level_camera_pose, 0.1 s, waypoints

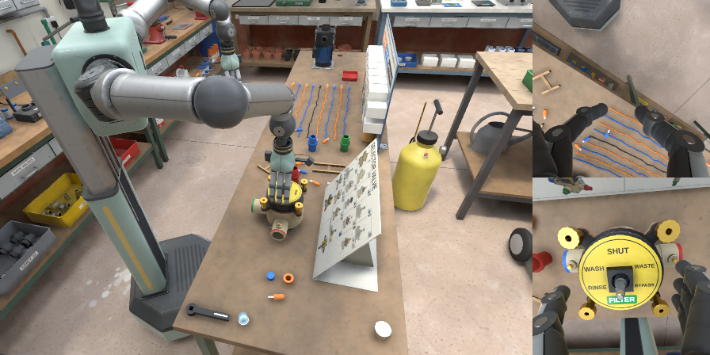R 25 681 748, 0 100 1, -23 1 -97, 126, tips 0 -73 145, 23 71 146, 0 71 146, -23 71 147. L -180 572 1303, 0 100 1, -28 -1 96, 32, tips 0 26 145, 23 -103 129, 0 -24 147, -23 -100 131. Base. Camera 857, -3 65 76, 100 5 0
R506670437500600501477501403126t500500500i500500500m500500500r500500500 L455643576500600501472499596032t500500500i500500500m500500500r500500500 B500500500

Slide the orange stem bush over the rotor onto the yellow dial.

R506667437500600501477502403126t500500499 Lr500497497
